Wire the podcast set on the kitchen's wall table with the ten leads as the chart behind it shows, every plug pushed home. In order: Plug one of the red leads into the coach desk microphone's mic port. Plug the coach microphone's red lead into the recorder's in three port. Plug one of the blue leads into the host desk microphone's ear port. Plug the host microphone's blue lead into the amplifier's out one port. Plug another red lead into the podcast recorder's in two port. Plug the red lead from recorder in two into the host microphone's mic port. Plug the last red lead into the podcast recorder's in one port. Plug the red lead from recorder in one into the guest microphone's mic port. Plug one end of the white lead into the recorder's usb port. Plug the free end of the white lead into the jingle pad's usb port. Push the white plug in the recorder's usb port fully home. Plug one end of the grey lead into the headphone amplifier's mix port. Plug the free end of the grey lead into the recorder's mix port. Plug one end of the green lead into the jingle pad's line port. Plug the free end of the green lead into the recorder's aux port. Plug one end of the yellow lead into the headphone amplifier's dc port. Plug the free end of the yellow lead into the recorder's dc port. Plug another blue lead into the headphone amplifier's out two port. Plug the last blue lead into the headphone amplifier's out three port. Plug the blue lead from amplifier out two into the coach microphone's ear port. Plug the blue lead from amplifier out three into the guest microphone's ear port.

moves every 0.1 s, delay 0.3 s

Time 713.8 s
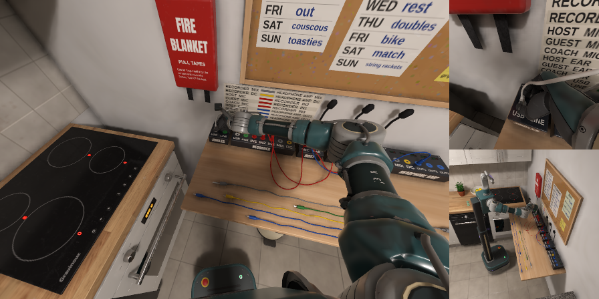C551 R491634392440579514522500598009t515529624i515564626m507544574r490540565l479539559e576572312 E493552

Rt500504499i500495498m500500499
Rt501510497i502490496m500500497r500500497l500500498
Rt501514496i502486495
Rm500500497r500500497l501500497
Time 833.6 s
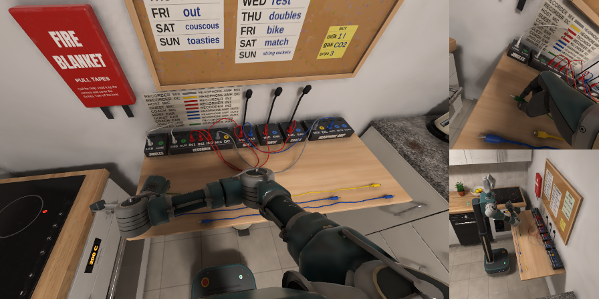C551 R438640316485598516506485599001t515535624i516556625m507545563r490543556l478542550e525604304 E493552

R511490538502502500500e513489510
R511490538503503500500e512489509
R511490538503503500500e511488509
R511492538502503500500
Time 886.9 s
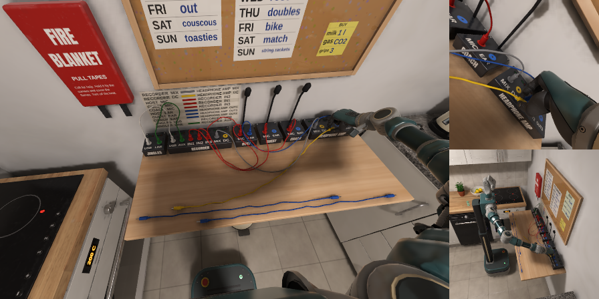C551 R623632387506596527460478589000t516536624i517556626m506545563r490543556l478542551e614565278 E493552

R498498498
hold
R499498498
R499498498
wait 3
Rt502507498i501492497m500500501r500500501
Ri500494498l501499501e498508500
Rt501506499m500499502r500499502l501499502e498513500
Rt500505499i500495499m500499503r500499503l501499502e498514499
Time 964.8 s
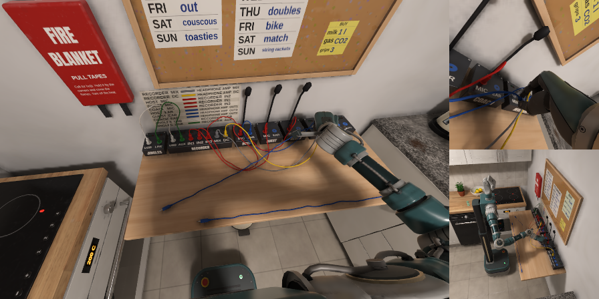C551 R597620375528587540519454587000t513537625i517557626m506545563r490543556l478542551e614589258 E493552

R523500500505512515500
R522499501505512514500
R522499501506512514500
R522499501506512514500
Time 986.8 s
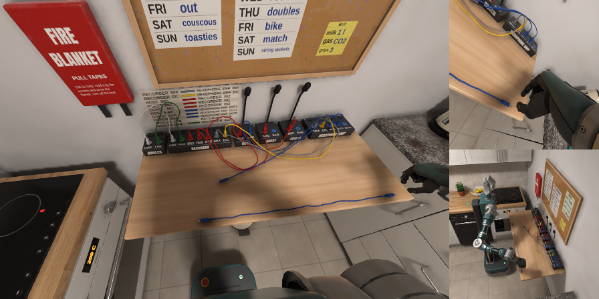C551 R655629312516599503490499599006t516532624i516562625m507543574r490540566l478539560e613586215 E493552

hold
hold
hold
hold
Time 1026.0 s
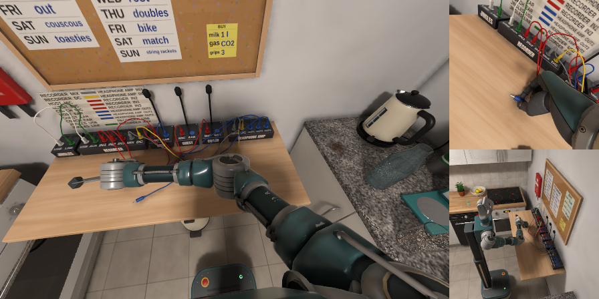C551 R404645327483598494464500593000t515535625i516557625m507544568r490540560l479539554e505593304 E493552

R501495500m500500497l500501498e500495503
R504487500501501500500e503493506
R509479499502502501500t501510497m500501498r499501499l500501499e508492509
R515473500502504501500
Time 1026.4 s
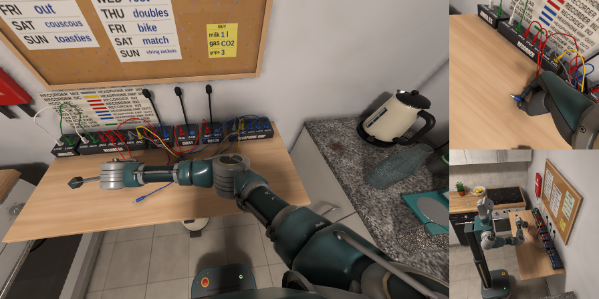C551 R405645327484599494465500594000t515536625i516557625m507544565r490541557l479540552e505592304 E493552

R520470502502506500500
R524473504503507500500r500502499l500501500
R529480507503507500500
R534490510503506500500
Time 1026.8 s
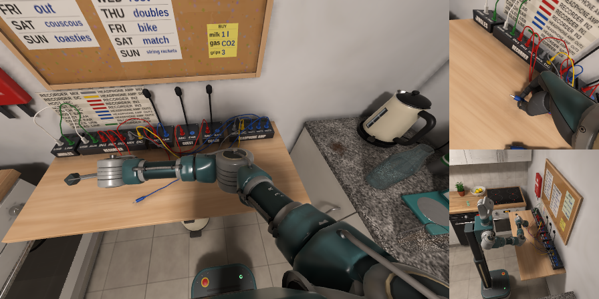C551 R408638327483599496468498595000t515536625i516557626m507545563r490542557l478541551e508590307 E493552

R538495512503506500500e531500511
R539499513502507500500e533499510
R539499514502507500500
R539499514503506500500
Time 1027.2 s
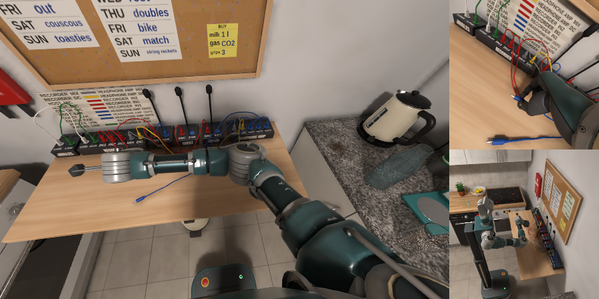C551 R421629331483598502478494597000t515536625i516557626m507545563r490543556l478542551e520589312 E493552

R539500513503506499500
R539500513503507499500
R538500513503507500500e532499502
R537500514503507500500e532497502
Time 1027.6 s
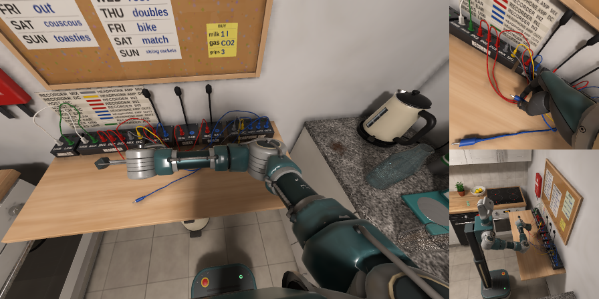C551 R435629336483598507486491599000t515536625i516557626m507545563r490543556l478542551e530589314 E493552

R535500516503506500500e529497500
R528500520503506500500e522498499
R519500525503507500500e512497500
R508500531503507499500e500496502
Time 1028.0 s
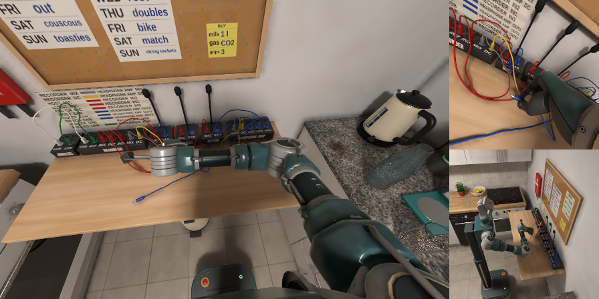C551 R453629343484598513497486599000t515536625i516557626m507545563r490543556l478542551e546589315 E493552

R500500536503507499500e492496503
R495500539503506500500e486496503
R494499539503506500500e484495503
R495501536503506500500e483495503
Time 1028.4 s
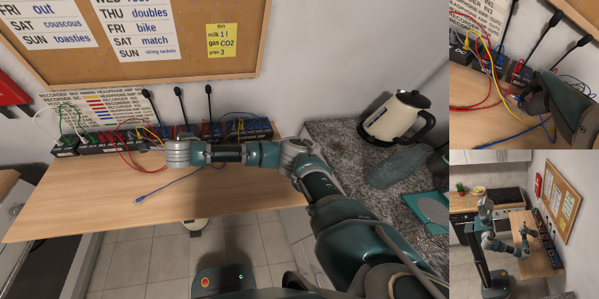C551 R460629355485597519506482598000t515536625i516557626m507545563r490543556l478542551e548588315 E493552

R495504530503505500500
R496506521502504500500
R498506511
R499505504
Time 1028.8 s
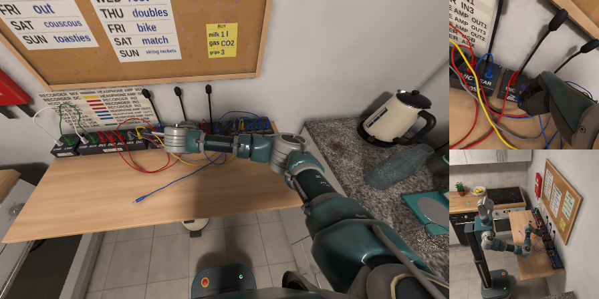C551 R458630371487596523514479597000t515536625i516557626m507545563r490543556l478542551e541586316 E493552

hold
hold
hold
hold
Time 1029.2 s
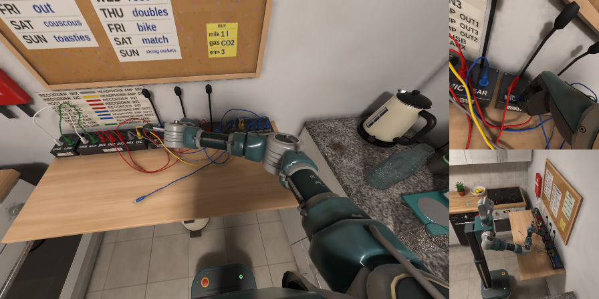C551 R457632376488596525517478596000t515536625i516557626m507545563r490543556l478542551e539586316 E493552

hold
hold
hold
R498500498
Rt502509497i501491497
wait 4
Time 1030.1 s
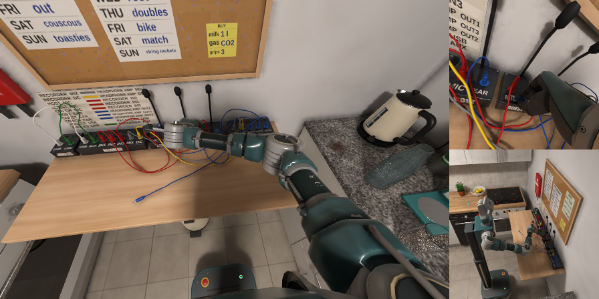C551 R457632376488596525517477596000t515536625i516557625m507545563r490543556l478542551e539586316 E493552

hold
R501503499501501501500
R502507499501502502500t501508498i501493498
R502508498500502501500t501507498i501494498m500500501r500499501l501499501
R500506499t501506498i501495498m500499502r500499502l501499502
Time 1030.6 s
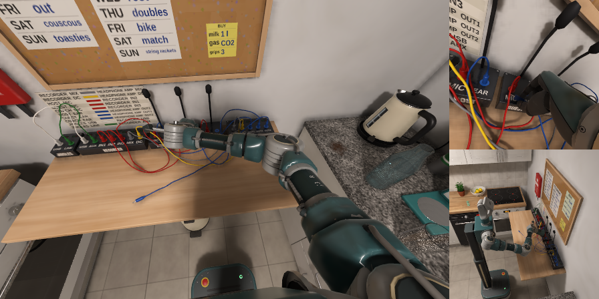C551 R457632375488596525517477596000t515536625i516557625m507545563r490543556l478542551e539586316 E493552

R499504499500500500500t500505498m500499503r500499503
R499506499501500502500t500505499i501495499m500499503r500499503l501499502
R501506499502498508500i501495499l500499502
R502505499502497513500t500503500m500500502r500499502l500499502
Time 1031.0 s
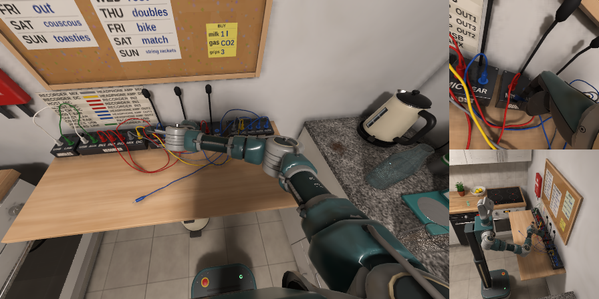C551 R458635376487596525519477596000t516536625i516558626m507545564r490542557l478541552e539588315 E493552

R503506499503496516500m500500502e525510494
R502506499503496517500t500504499i501495499l501500501
R502506499503496517500i500495499r500500501l501500501
R502506499503496517500m500500501
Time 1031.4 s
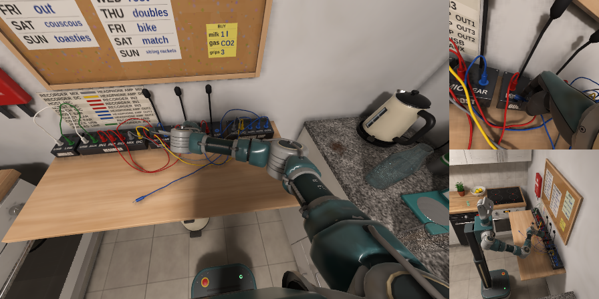C551 R458635376474593528519477595000t515537625i516559626m507544567r490541560l478540554e546591314 E493552

R502506499504496517500t500505499r500500501
R502506499504496517500l500500501
R502506499503496515500
R501506499502496513500
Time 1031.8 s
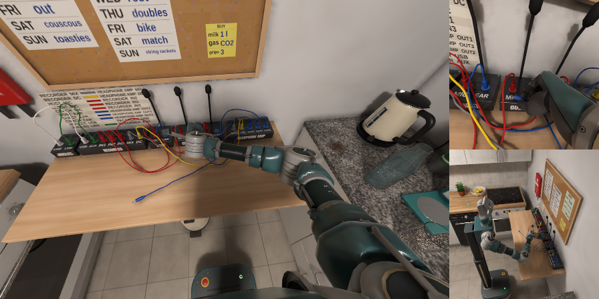C551 R458635376451582530520477595000t515536625i516559626m507544569r490541561l479540555e555597309 E493552

R500505500502498508500
hold
R499504499500500501500
hold
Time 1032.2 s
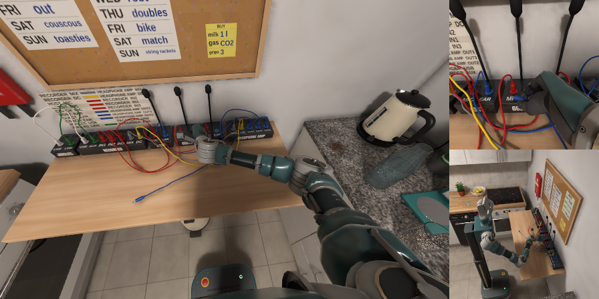C551 R458636376434570529519477596000t516537625i515559626m507544569r490541562l479540556e560602305 E493552

hold
R499502500t499507498i501492498m500500501e500497502
R499499500t500511497i502488496m500500499r500500499l500500499
R499494499t501514496i503485495m500500497r500500497l500501498
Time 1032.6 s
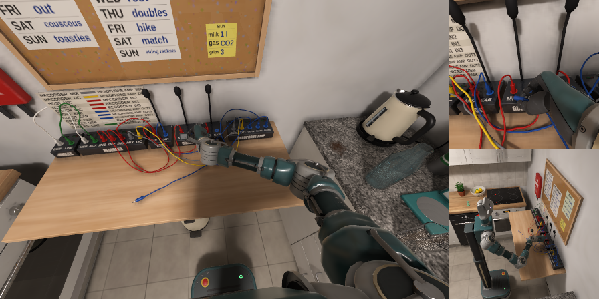C551 R458636376433568530519477595000t516537625i515559626m507544569r490541562l479540556e561602304 E493552

R500489497501500500500t501515495
R501483493502500499500m500500497r500500497l501501498
R503481490502498497500i502485495m500500497r500501497l500501498
R504482490503496494500
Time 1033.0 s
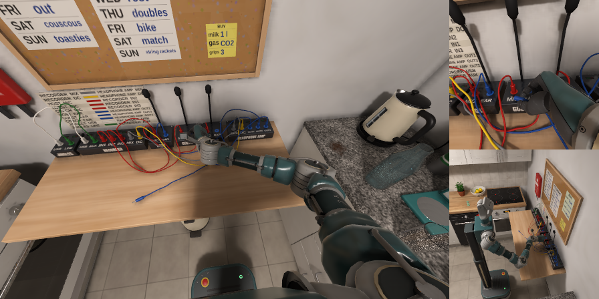C551 R458634375433569530519477596000t515537625i516558626m507544568r490541560l478540555e562600305 E493552

R507485492505494490500
R508487493506492487500m500501498r500501499l500500498e514477510
R510489494506490485500
R510489495506490485500
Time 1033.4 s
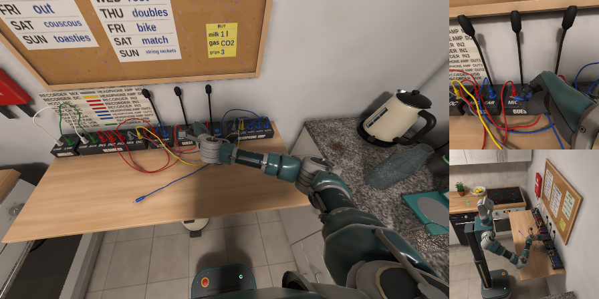C551 R460628372436571530514473595000t515537625i517559626m507544565r490542557l478542553e566596306 E493552

R510490494507490485500
R509490494507490484500
R510490494507490484500
R510491496507490485500
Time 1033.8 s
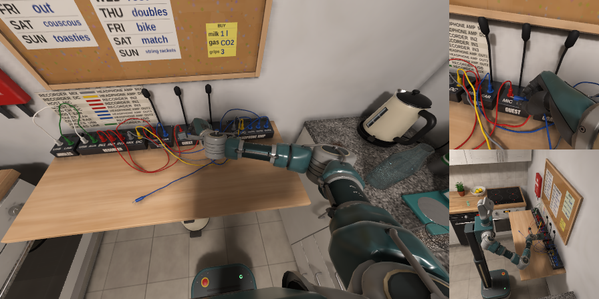C551 R465623370448580529496463593000t515537625i517559626m507545563r490543556l478541551e571586309 E493552

R511494497507490485500e509475505
R511496498507491484500
R512497499507491484500
R512499499506490485500
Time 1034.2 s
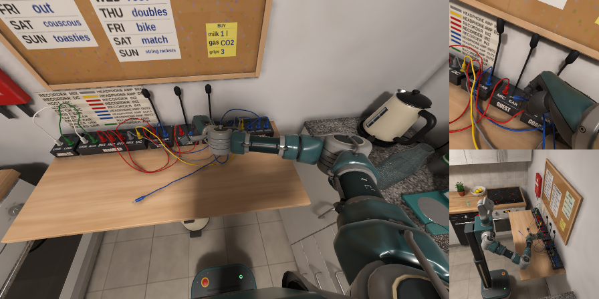C551 R470620369462587531474457587000t515537625i517559626m507545563r490543556l478541551e575577311 E493552

R513499500506490485500
R513500501507490484500
R511500502507490484500
R509501505507491485500
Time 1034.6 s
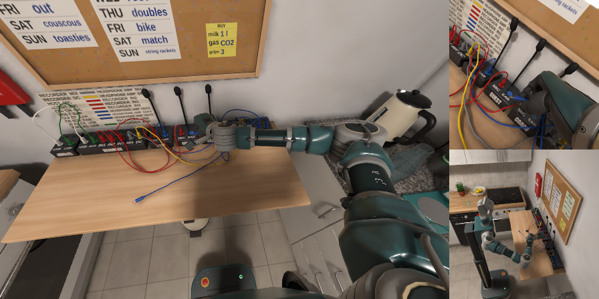C551 R476620369477590536454457578000t515537625i517559626m507545563r490543556l478541551e578569312 E493552

R508501507507491485500e498481504
R506502509507490484500e493479506
R505501511507490484500
R504502512506491485500
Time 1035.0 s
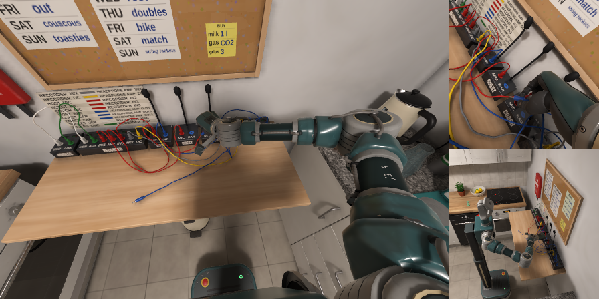C551 R481620371491590543435462566000t515537625i517559626m507545563r490543556l478541551e578562313 E493552

R504502511507491485500
R505503511507490484500
R505503511507490484500
R505502512507491485500
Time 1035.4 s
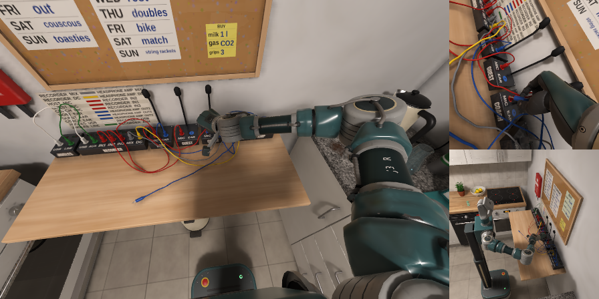C551 R485621376504586551420473553000t515537625i517559626m507545563r490543556l478541551e575555316 E493552

R505503511507491485500
R504503510507491485500e488485504
R504502510506491486500e487485504
R503502507504493490500e490490503
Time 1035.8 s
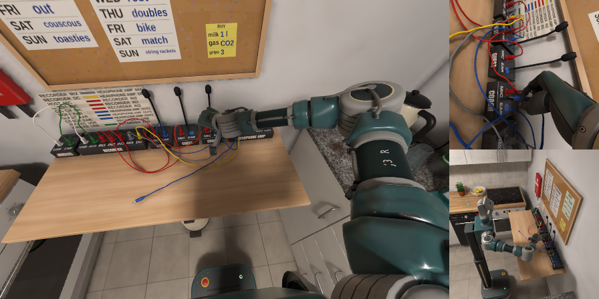C551 R487622381514579559410485541000t515537625i517558626m507545563r490543556l478541551e572551317 E493552

R502501505503496493500e493495502
Re496498501
R500499500501499499500
hold
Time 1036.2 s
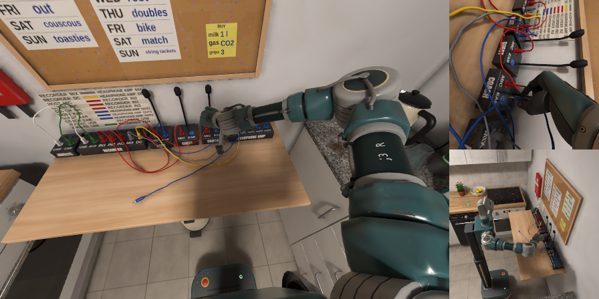C551 R490623386520571568404501528000t515537625i517558626m507545563r490543556l478541551e568545318 E493552

hold
hold
hold
hold
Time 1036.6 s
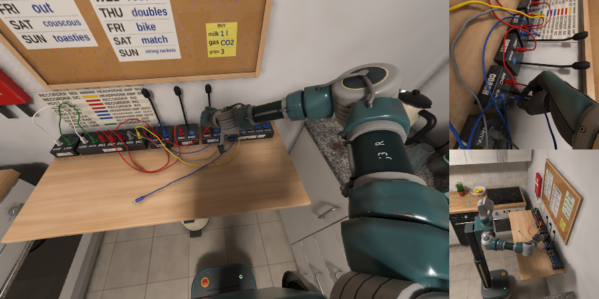C551 R490623387521569569404502527000t515537625i517558626m507545563r490543556l478541551e567545318 E493552

hold
R502506500503500502500t501515495i502484494r499501499
R505512502506500504500t501516495
R506515502505500503500
R503510501503500502500i502484494
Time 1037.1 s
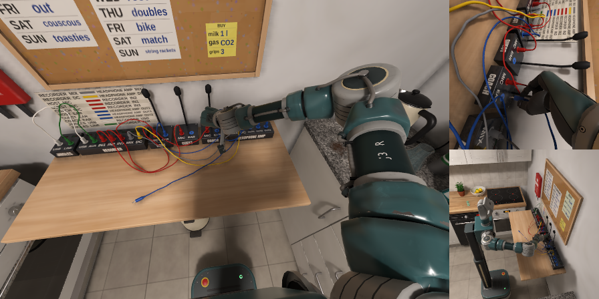C551 R490623387521569569404502527000t515537625i517558626m507545563r490543556l478541551e567545318 E493552

hold
R498502498501500500500
hold
hold
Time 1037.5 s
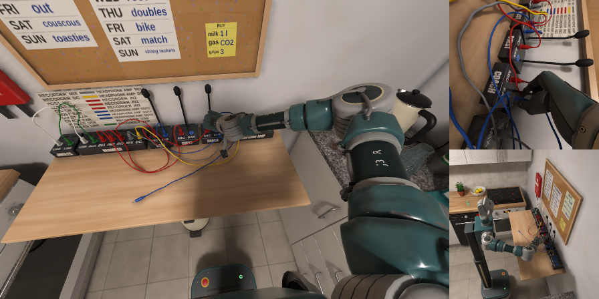C551 R491627388518566573404496527000t515537625i517558626m507545563r489544556l478542551e571554317 E493552

hold
hold
hold
hold
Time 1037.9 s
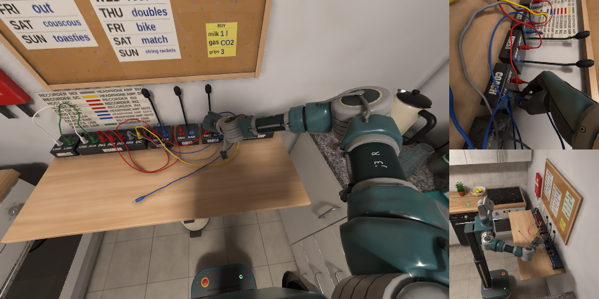C551 R491628388518566573404496527000t514537625i517558626m507545563r489544556l478542551e571555317 E493552

R499502498502500501500
R499504498504500503500t502517494i502482494
R499505498i502482493
R500504499502500501500t503518493
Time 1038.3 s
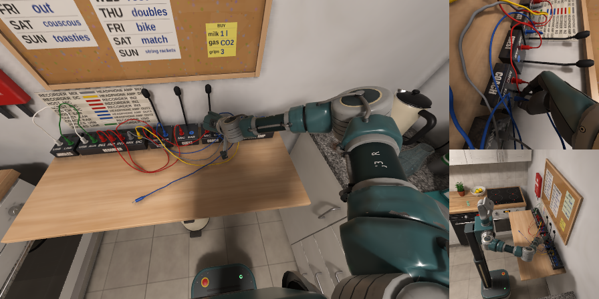C551 R491628388517565574404495527000t514537625i517558626m507545563r489544556l478542551e572556317 E493552

Rt503518494
R499501499
hold
hold
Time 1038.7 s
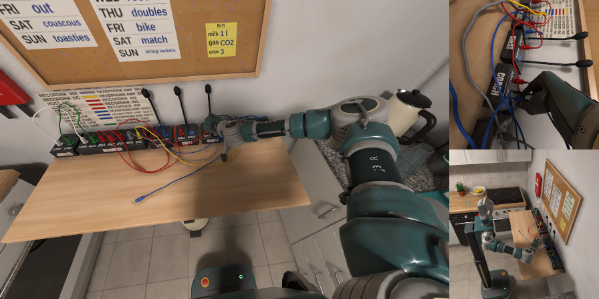C551 R491630388516563576404492527000t514537625i516558626m507545563r489544556l478542551e573560316 E493552

hold
hold
hold
hold
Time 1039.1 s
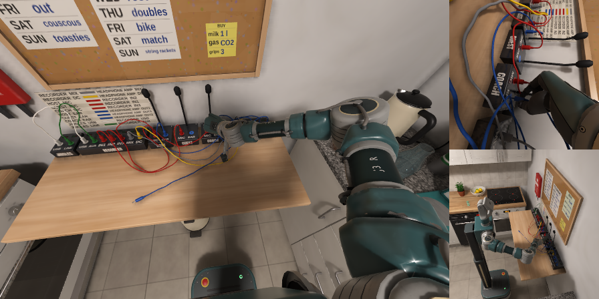C551 R491630388516563576404492527000t514537625i516558626m507545563r489544556l478542551e573560316 E493552

R499501499
R499502499
hold
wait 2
R499503499t505526489i505474489r500499501l501500501
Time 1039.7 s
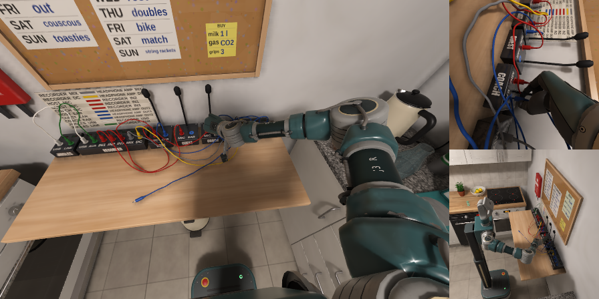C551 R491630388516563576404492526000t513537625i516558626m507545563r489544556l478542551e573560316 E493552

R499504499500500501500t506533485i507468484
R500505498501500504500t506534484i507467483
R502506498501500507500r500500499
R503508498502500509500l500500499
R505509499502501509500
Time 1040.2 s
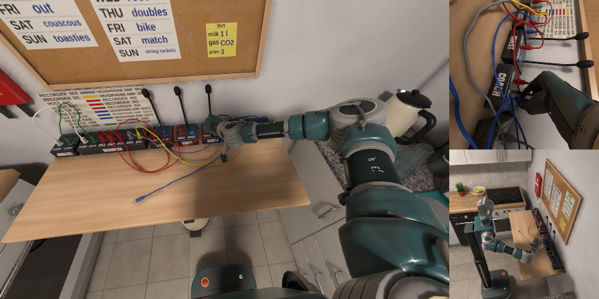C551 R491631388516563576404492526000t512538625i516558626m507545563r490543557l478541551e573561316 E493552

R505511499e506517493
R505511499e503508496
R504513499499500500500e501506498
R504514499
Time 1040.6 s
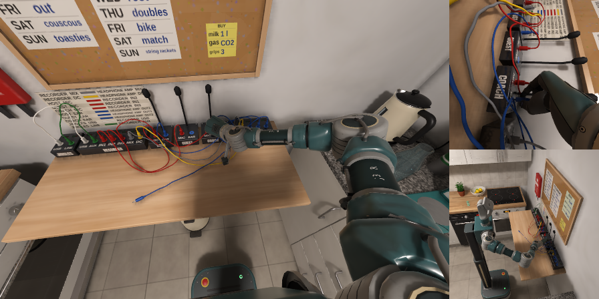C551 R491632388508562578406479526000t510540624i516558626m507545563r490543556l478541551e578570313 E493552

hold
hold
R502505501
R500500502
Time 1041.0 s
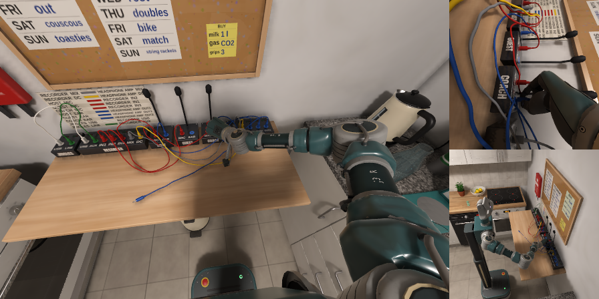C551 R492634388506562578406477526000t506541623i516558626m507545563r490543556l478541551e578572313 E493552

R500499502
R500500501
hold
hold
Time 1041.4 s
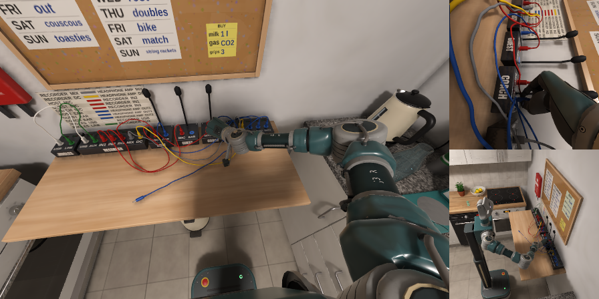C551 R491633388507562578406478526000t507541623i516558626m507545563r490543556l478541551e578571313 E493552

hold
R500504499500501496500
R500508498500501494500
R501512498499500495500
R503514498499500497500
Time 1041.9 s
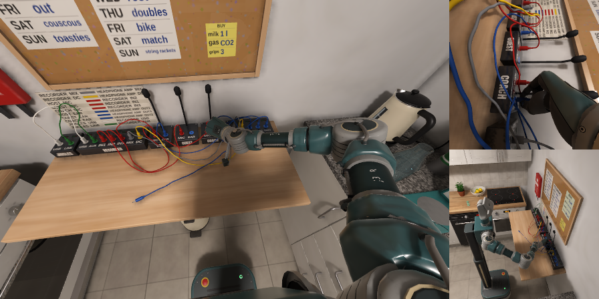C551 R491633388508562578406479526000t507541624i516558626m507545563r490543556l478541551e577570313 E493552

R504514499
R503510501t514529487i506470484r500501500
R501503503
R498498503
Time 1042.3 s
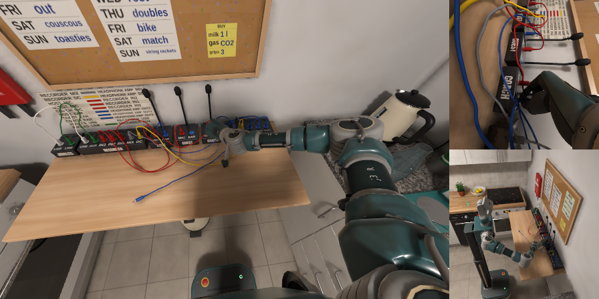C551 R491635387510561578405483526000t504543622i516555626m507545563r490543556l478541551e576570314 E493552

R498497503
hold
hold
hold
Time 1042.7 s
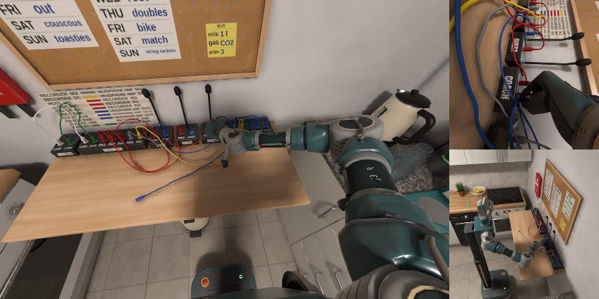C551 R491635387511562577405483526000t505542623i517554625m507545563r490543556l478541551e575569314 E493552

R499499500t512526488i504473486m500500501r500499501l500500501
R499500499t511511496i502487494m500499505r500500503l501498502
R499500499t508494500i499503499m499499509r500496506l501498504
Rt507488501i498510500m499501508r500498505l501498505
Rt507487501i498512500m500500506r500499503l500499504
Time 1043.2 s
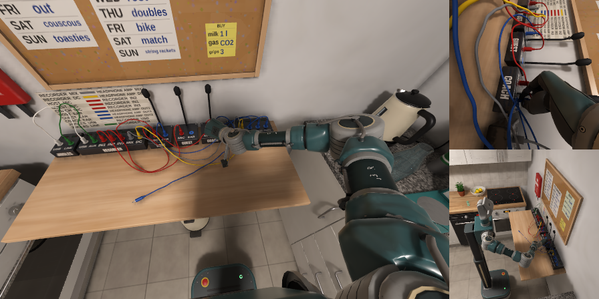C551 R491634387511562577405484527000t506542623i518554625m507544564r490543557l478541551e576569314 E493552

R499499499500500500500t503490501i497512501m500500502r500500502
Rt501497501i498504501m500499501r500500502l500500502
Ri499500501m500499501r500500502
Ri500498500r500500502l501500502
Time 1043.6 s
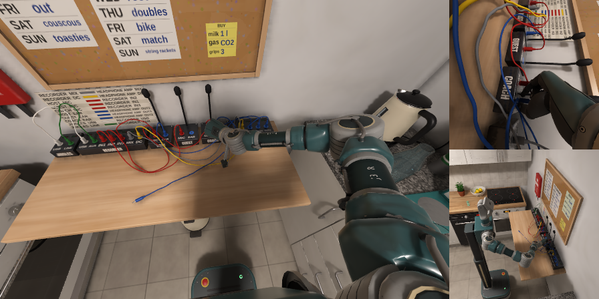C551 R491635386511562577405484526009t515530624i516564625m506544573r490541562l478539556e576569313 E493552

Rt501500500m500500501r500500502l501500502
Rr500500502
hold
hold
R498498501498500496500
